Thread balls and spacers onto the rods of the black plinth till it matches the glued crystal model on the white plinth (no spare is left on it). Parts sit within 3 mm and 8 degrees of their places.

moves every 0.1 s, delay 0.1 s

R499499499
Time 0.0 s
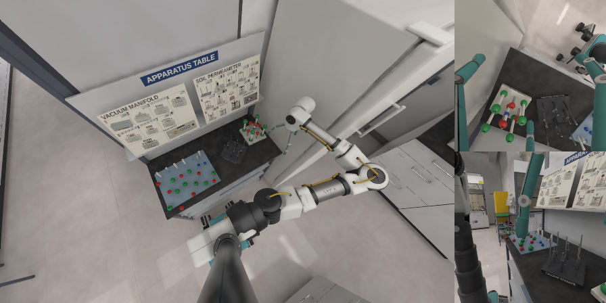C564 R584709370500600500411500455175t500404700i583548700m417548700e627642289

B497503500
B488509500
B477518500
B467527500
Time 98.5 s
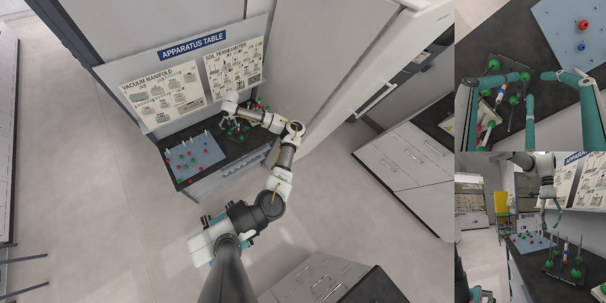C564 R495731409495600507415492553044t500471700i525514699m475514699e576660351

R436506515502501501500
R437508515503501501500
R441513514
R446521512
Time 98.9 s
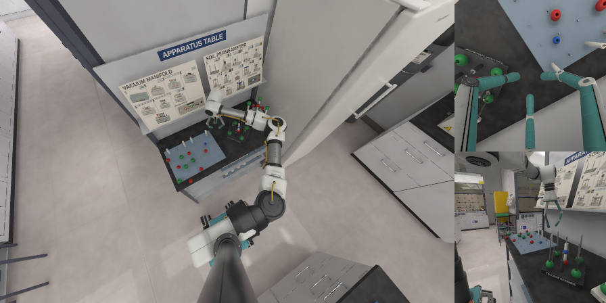C564 R472734415494599509416491553044t500471700i525514699m475514699e556661357

R453528509
R460533506
R471530504502500501500
R481525502
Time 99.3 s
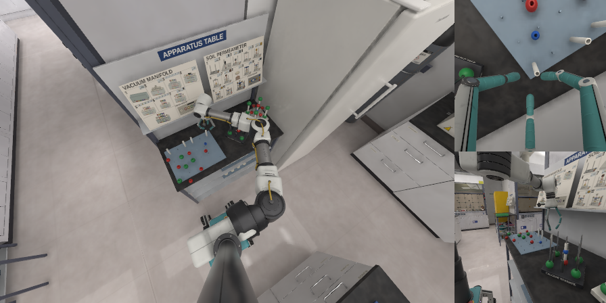C564 R456745419494599509416490554044t500471700i525514699m475514699e538666359

R490514500
R496506499501500500500
hold
hold
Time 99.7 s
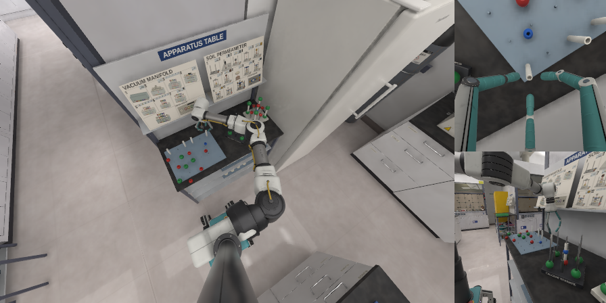C564 R453750419494599510416489554044t500471700i525514699m475514699e532670358

hold
R499506498t500506500i496498501m504498501
R499514497e497505499
R499523497t500506500i496498500m504498500
R500526498t500502499
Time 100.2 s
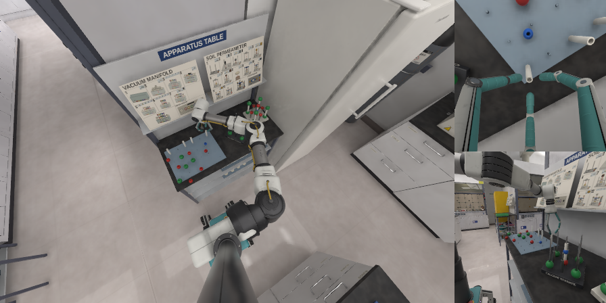C564 R452753419494599510416489554036t500477700i522513700m478512700e532671358

R500525498t500506498i492495497m508496497
R500521498t500501500i498499500m502499500
R500512499t500502500i498499500m503498500
Rt500506499i494496499m507496499
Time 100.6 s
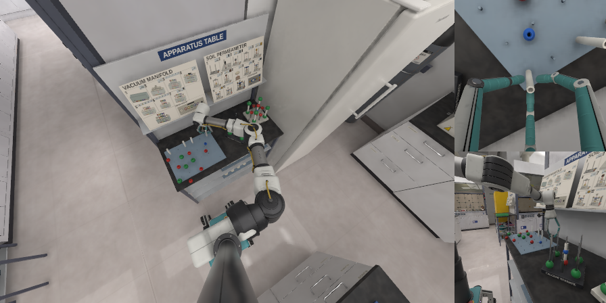C564 R453763419494599510416489554027t500480699i517510699m483510699e531675357

Rt500499501i501500501m499500501
Ri502501501
Rt500495501m495503501
Rt500503500i497499500m503499500
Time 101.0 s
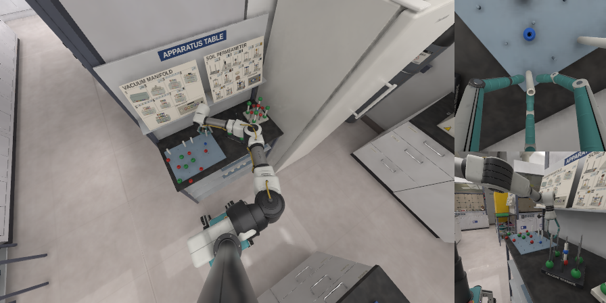C564 R453763419494599510416489553027t500480700i517510700m483510700e530676357

Rt500506500i495498500m505497500
hold
Rt500506500i496497500m504497500
Rt500506500i496497500m505497500
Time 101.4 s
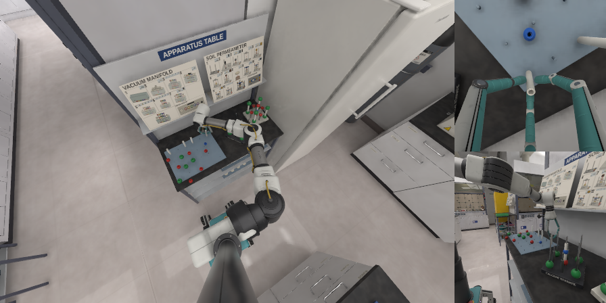C564 R453763419494599510416489554015t500487700i512508700m488507700e530676357

Rt500506500i496497500
Rt500501500i499500500m501499500
Rt500505498i493496497m507496497
Rt500510495i487493494m513492494
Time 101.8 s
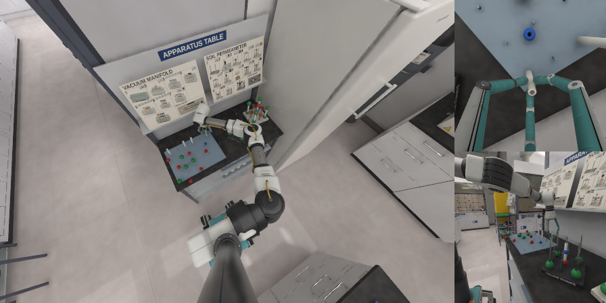C564 R453763419494599510416489554011t500489700i511506700m489506700e530676357

Rt500513495i484490493m517490493
R499497498m516491493
R499489498i486491494
R500479498i486492494
